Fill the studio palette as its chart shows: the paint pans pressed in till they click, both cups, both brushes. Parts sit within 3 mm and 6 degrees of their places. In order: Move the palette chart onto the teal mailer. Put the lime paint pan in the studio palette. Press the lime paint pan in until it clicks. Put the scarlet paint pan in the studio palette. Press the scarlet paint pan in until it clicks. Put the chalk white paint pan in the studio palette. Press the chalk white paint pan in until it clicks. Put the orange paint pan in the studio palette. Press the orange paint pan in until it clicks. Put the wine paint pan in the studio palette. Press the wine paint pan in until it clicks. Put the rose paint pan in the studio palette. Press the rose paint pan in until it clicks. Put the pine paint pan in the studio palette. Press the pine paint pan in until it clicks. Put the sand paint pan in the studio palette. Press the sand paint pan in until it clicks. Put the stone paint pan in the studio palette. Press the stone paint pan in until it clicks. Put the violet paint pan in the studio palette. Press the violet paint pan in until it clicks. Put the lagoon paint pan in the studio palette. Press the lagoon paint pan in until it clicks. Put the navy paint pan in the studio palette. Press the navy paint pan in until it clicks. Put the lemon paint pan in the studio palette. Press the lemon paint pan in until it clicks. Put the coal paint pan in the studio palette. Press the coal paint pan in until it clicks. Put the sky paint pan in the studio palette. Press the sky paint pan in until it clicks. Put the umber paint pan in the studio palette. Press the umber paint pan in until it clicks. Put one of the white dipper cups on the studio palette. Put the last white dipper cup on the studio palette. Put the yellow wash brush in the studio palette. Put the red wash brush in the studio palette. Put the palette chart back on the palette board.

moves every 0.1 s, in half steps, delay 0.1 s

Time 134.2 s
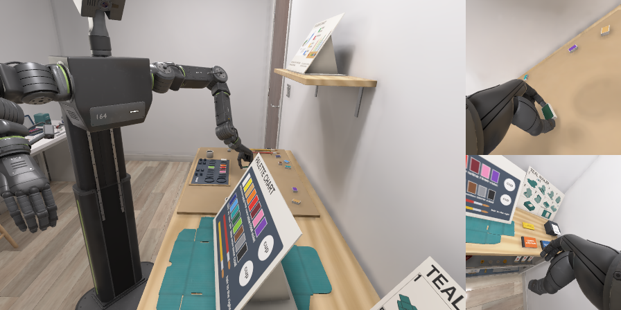C521 R413572352500600500578500437046t513509604i518569605m503569605r489569602l477571592e320521373 L515622533501600500404501471014t513480604i513443605m506464555r491466550l482466545e477526579

L361502600499528502500m500499498r500499498l500499498
L364510598499528502500
L372520592499526502500
L383528582499526502500
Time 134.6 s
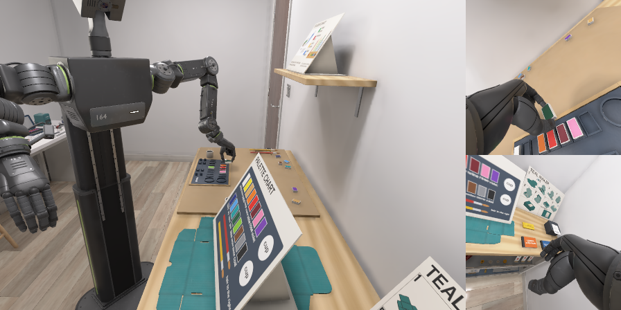C521 R413572352500600500578500437046t513509604i518569605m503569605r489569602l477571592e320521373 L494622549501600500401501486015t513480604i513443605m506463553r492465548l482465543e465515586

L405538568499520502500r499499499
L429542549499516502500
L457538530e531534485
L477530515e531528485
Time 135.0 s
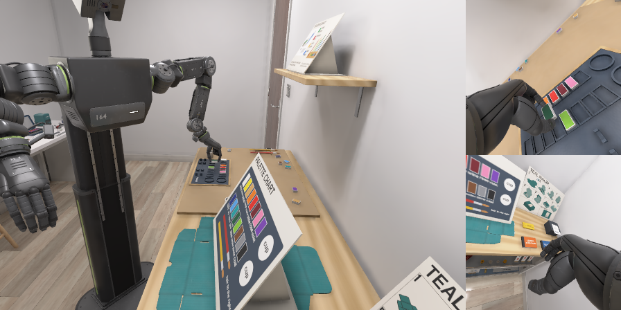C521 R413572352500600500578500437046t513509604i518569605m503569605r489569602l477571592e320521373 L478627560501600500400501498015t513480604i513443605m506463553r491464547l482465543e464515587

Le524516488
hold
hold
hold
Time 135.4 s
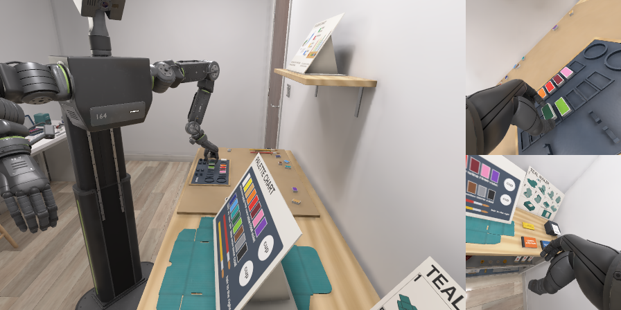C521 R413572352500600500578500437046t513509604i518569605m503569605r489569602l477571592e320521373 L475631562500600500400500500015t513480604i513443605m506463553r491464547l482465543e468518585

hold
L498506501500502500500
L498512501499504498500
L498518501
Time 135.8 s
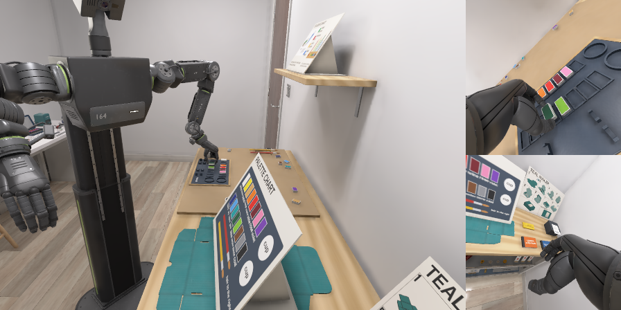C521 R413572352500600500578500437046t513509604i518569605m503569605r489569602l477571592e320521373 L475631562500600500400500500015t513480604i513443605m506463553r491464547l482465543e468519585

L498518501
L502514501
L504508501
hold
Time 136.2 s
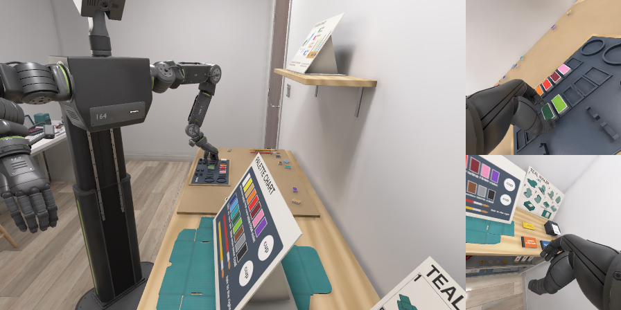C521 R413572352500600500578500437046t513509604i518569605m503569605r489569602l477571592e320521373 L475634562501600499400501501015t513480604i513443605m506463553r491464547l482465543e470522584

L504502501
hold
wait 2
L498502501t500490498i501509498
Re499500502 L496500501t500496499i500503499e508502494
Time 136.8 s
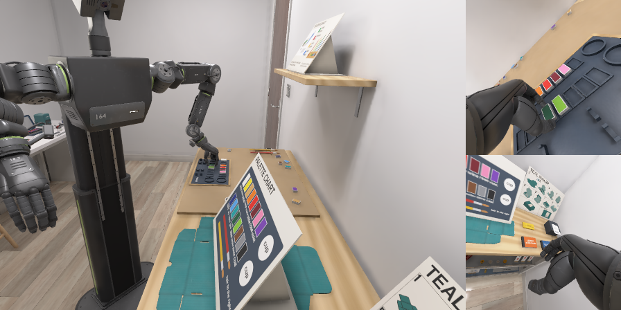C521 R413572352500600500578500437046t513509604i518569605m503569605r489569602l477571592e320521373 L475634562501600499400501501015t513481604i513444605m506463553r491464547l482465543e470522584

Lt500501500i500499500
Li500499500
Lt500502500i500499500
Lt500502500i500498500
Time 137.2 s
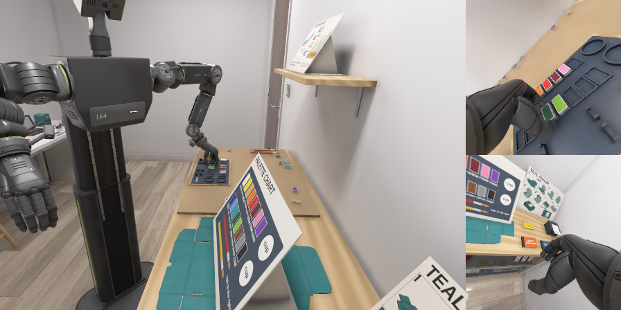C521 R413572352500600500578500437046t513509604i518569605m503569605r489569602l477571592e320521373 L475634562501600499400501501018t513483604i512442605m506463553r491464547l482465543e471522583

Lt500506500i500493500m500500501r500501501l500500501
L498498501499500502500i500491500m500501505r501502503l500500502
L499486502500500508500t500503500i500494500m500500506r500501505l500501503
L496472501500500515500l500501503
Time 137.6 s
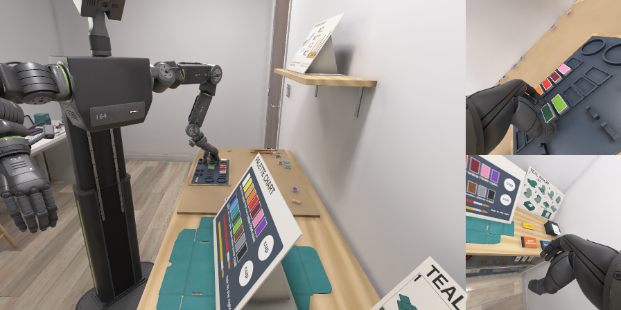C521 R413572352500600500578500437046t513509604i518569605m503569605r489569602l477571592e320521373 L475634562500600499400500501026t512488604i512434605m506463556r492466549l481465544e471522583

L475468500501500527500m499500505r500500502
L451476497502500538500r500499503l501502503
L453502498502502532500
L469526498m500500501r500500502l501501502
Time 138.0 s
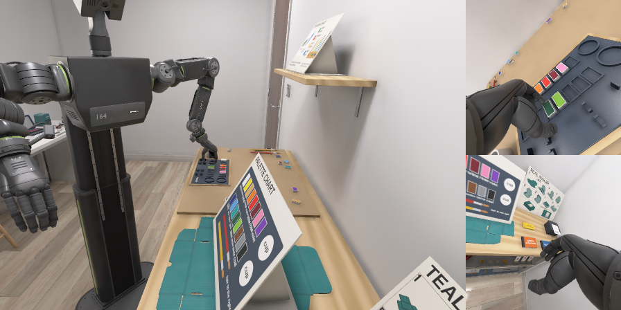C521 R413572352500600500578500437046t513509604i518569605m503569605r489569602l477571592e320521373 L470630562486599501401486501027t512488604i512433605m505463561r491465553l482467548e468515585

L485530500r500500501l500500501
Ll500500501
L493516504i502502501r500501501
L495506505i502503501
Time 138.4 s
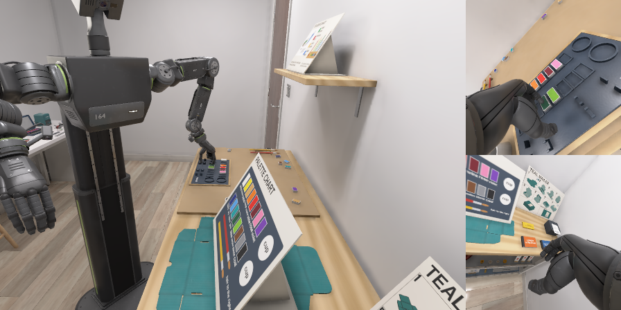C521 R413573351500600500578500437046t513509604i518569605m503569605r489569602l477571592e320521373 L468631561483599501401483502028t512488604i511431604m505463562r491465554l482468549e468515584

L495504505
Li502505501
Li502505501
Li502506501
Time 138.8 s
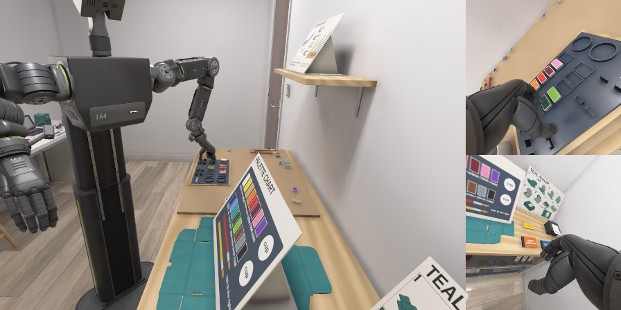C521 R413572352500600500578500437046t513509604i518569605m503569605r489569602l477571592e320521373 L468630562482598501402482502028t512488604i512431605m505463562r492466555l482468550e468514585

hold
L496508501499500504500i502507501
Li502508500
hold
L496506501t500502500i502507500
L494490500
L500474494
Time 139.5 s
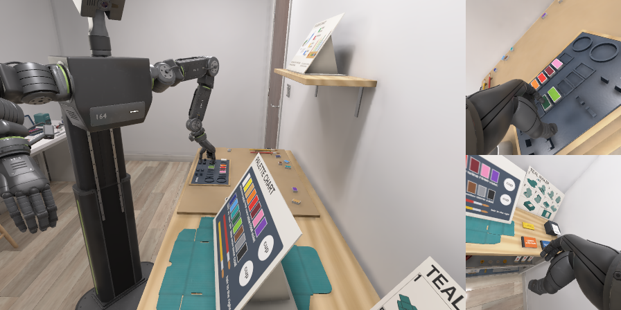C521 R413572352500600500578500437046t513509604i518569605m503569605r489569602l477571592e320521373 L468630562482598501402482502028t512488604i513431606m505463562r492466555l482468550e468513585

L535466468500510500500i500501500
L575468437500520494500i499496499
L609478409498526491500i498495499
L626486395498526491500i499496500
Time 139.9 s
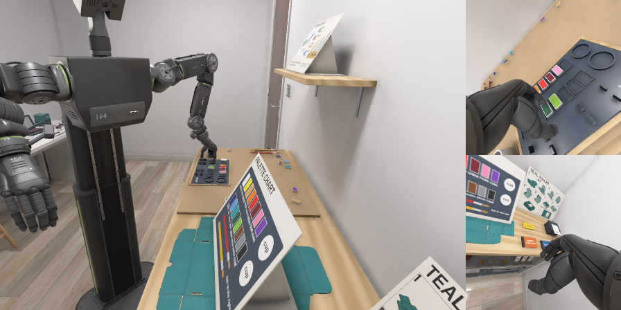C521 R413572352500600500578500437046t513509604i518569605m503569605r489569602l477571592e320521373 L472626558481598501402481505027t512490604i514436606m505463562r492466555l482468550e466510585

L633490389498526491500
L634492387498524491500
L634494385498522491500
L632494384496522491500
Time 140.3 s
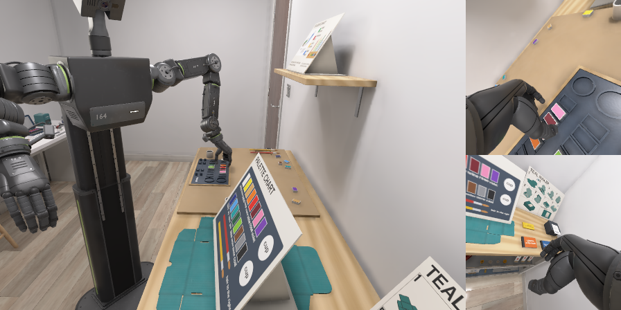C521 R413572352500600500578500437046t513509604i518569605m503569605r489569602l477571592e320521373 L493625542486599504403485519029t512490604i513432606m505463562r492466555l482468550e471513583

L634496385496520491500
L634496385496520491500
L634498387496520491500
L634498387496520493500
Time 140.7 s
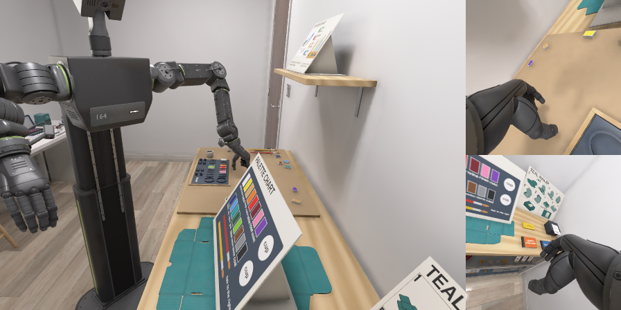C521 R413572352500600500578500437046t513509604i518569605m503569605r489569602l477571592e320521373 L514624523490599504405489531029t512490604i513432606m505463562r492466555l482468550e477524578

L634498387496522493500
L634498387496522491500
L634500387496522491500
L633502389496522491500
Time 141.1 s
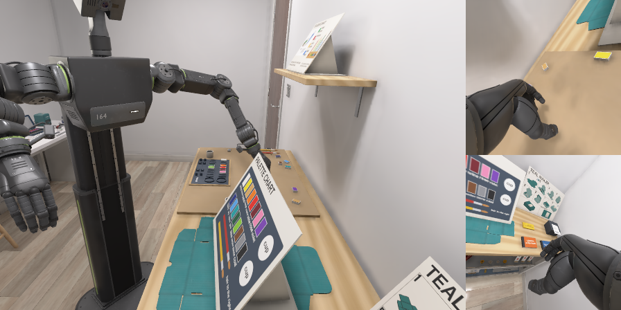C521 R413572352500600500578500437046t513509604i518569605m503569605r489569602l477571592e320521373 L535624505493600503409493542029t512490604i513432606m505463562r492466555l482468550e485538569

L628504394496522491500e551560381
L620504400496522491500
L601506415498518491500
L582508433498512491500
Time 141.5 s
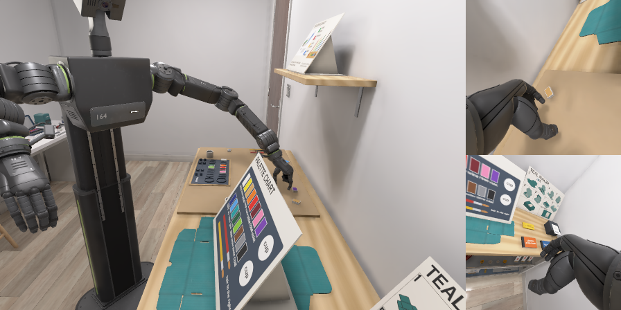C521 R413572352500600500578500437046t513509604i518569605m503569605r489569602l477571592e320521373 L556625488497600501415497552029t512490604i513432606m505463562r492466555l482468550e492548551

L551508458500508494500
L527506478
L510502494
hold
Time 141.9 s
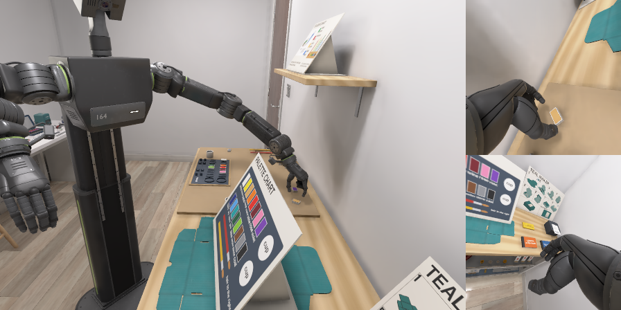C521 R413572352500600500578500437046t513509604i518569605m503569605r489569602l477571592e320521373 L566626479499600500418500557029t512490604i513432606m505463562r492466555l482468550e496552538

hold
hold
L499528504500498500500t500497500i500503500
L497552503t500494500i500505500
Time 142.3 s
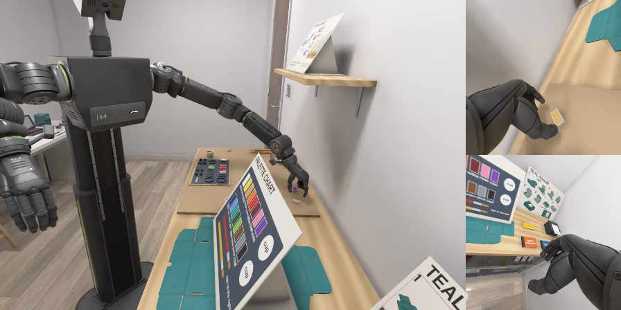C521 R413572352500600500578500437046t513509604i518569605m503569605r489569602l477571592e320521373 L567626479500600500418500558029t512490604i513432606m505463562r492466555l482468550e496553537

L497558503
L497544503t500495500i500506500
L497524503t500496500i500506500
Li500506500
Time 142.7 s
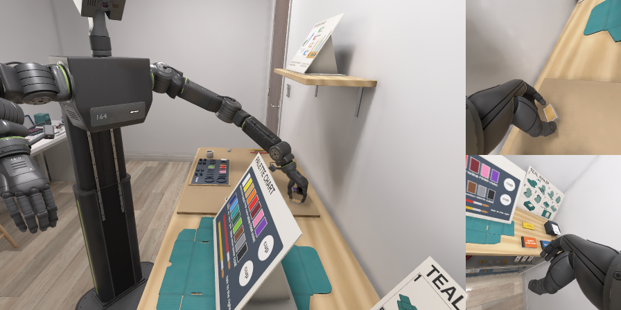C521 R413572352500600500578500437046t513509604i518569605m503569605r489569602l477571592e320521373 L567634479500600500418500557021t512484604i513437606m505463562r492466555l482468550e495557533

L498502501t500497500i500506499
Lt500496500i500504500
Lt500498500i500504499
Lt501493499i501508498m500500499r500500499l500499499
Lt501488497i502513496m500500497r500500497l501500498
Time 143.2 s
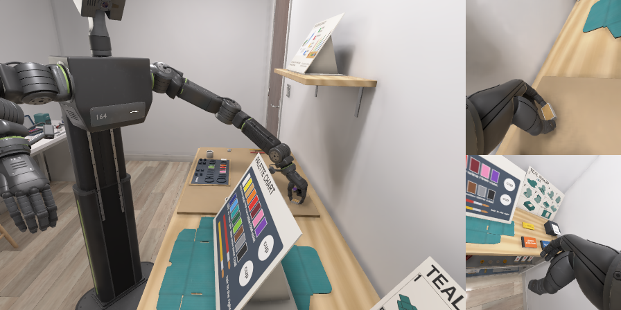C521 R413572352500600500578500437046t513509604i518569605m503569605r489569602l477571592e320521373 L567635479500600500418500557016t512482605i513442606m505463562r492466555l482468550e495557533

L498488501t501486496i502514496l501499498
L494474507501498498500m500500497l501499498
L470450533500490500500t501486497m500500497r500500498l501500498
L443434567500480500500r500500498l500500498
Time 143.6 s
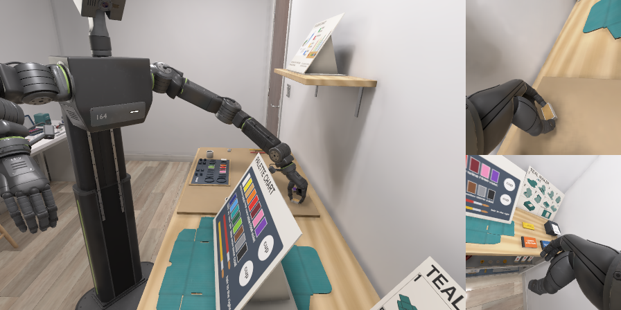C521 R413572352500600500578500437046t513509604i518569605m503569605r489569602l477571592e320521373 L567634479500600500418500557015t512481604i513443605m505463559r492466552l482467547e495557534

L413434601500474500500m500500497r500500498l500500498
L392444624500470500500
L381460636500472500500m500500498r500500498l500500498
L375472640499472502500
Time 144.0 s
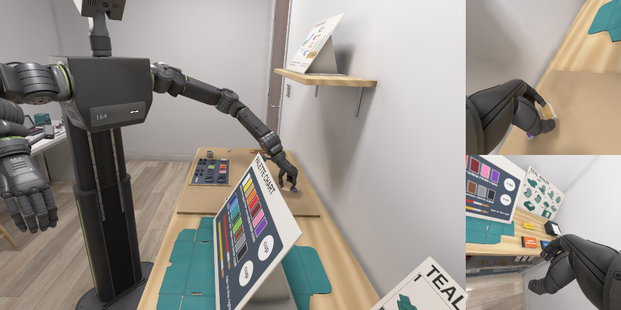C521 R413572352500600500578500437046t513509604i518569605m503569605r489569602l477571592e320521374 L556625492501600501412500547015t512481604i513443605m505463555r492466550l482467545e491548554

L373480642499474502500m500499498r500499498l500499499
L373486642499474502500
L372492644499476502500
L370496643499476504500
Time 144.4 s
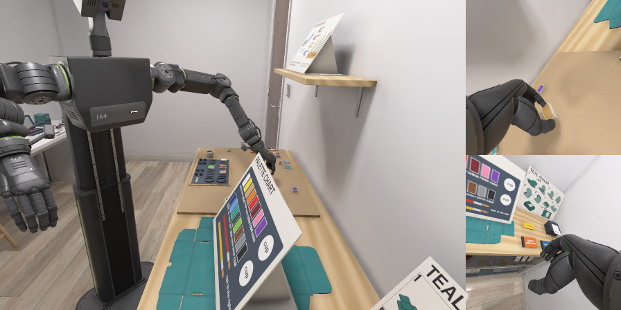C521 R413572352500600500578500437046t513509604i518569605m503569605r489569602l477571592e320521373 L538621514502600500406501533015t512481604i513443605m505462553r492466548l482466544e482533573

L370500643499476504500e449404542
L372504644499474504500r500499499l500499499
L372510646499474502500
L372514646501474502500
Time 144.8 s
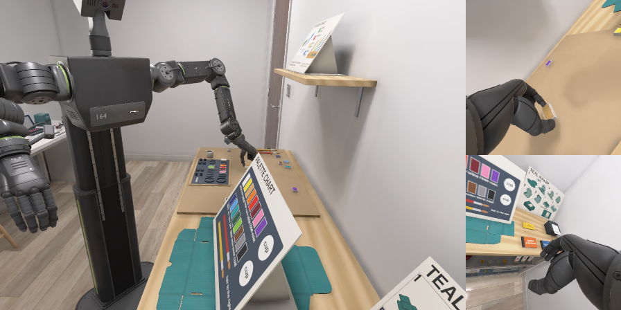C521 R413572352500600500578500437046t513509604i518569605m503569605r489569602l477571592e320521373 L518621536501600500402501520015t512481604i513443605m505462553r492465548l482465543e474517580

L377520641501472502500
L387526629499474502500
L405536607499478502500
L426542584499484502500
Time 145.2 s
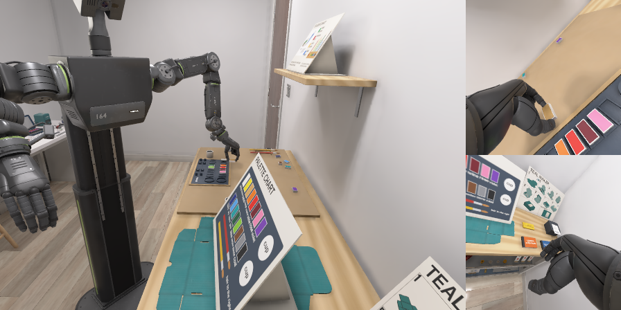C521 R413572352500600500578500437046t513509604i518569605m503569605r489569602l477571592e320521373 L500624558501600500400501506015t512481604i513443605m505462553r492465547l482465543e468511584

L453538552
L476528527
hold
hold
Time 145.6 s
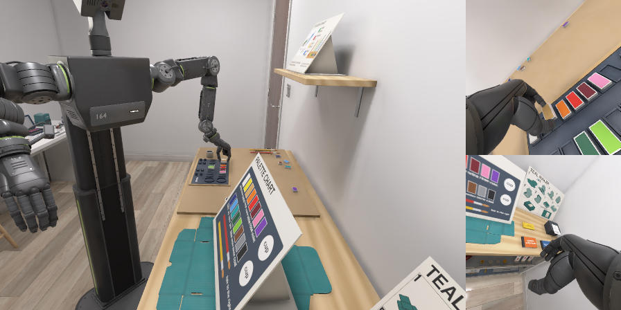C521 R413572352500600500578500437046t513509604i518569605m503569605r489569602l477571592e320521373 L491630568500600500400500499015t512481604i513443605m505462553r492465547l482465543e469514584

hold
L498500501
L498500501
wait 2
L498504501
L497510503498498499500
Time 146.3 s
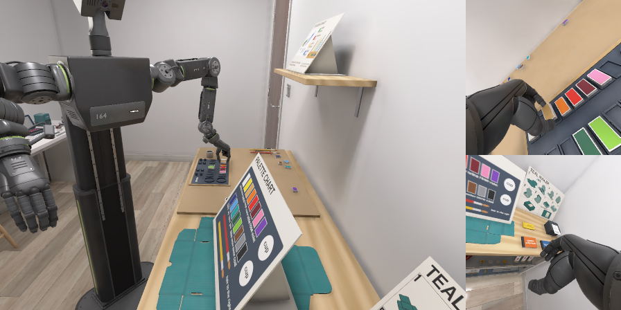C521 R413572352500600500578500437046t513509604i518569605m503569605r489569602l477571592e320521373 L490631569500600500400500499015t512481604i513443605m505462553r492465547l482465543e469515584

L497516503
L498518501
L500514500
L504508501
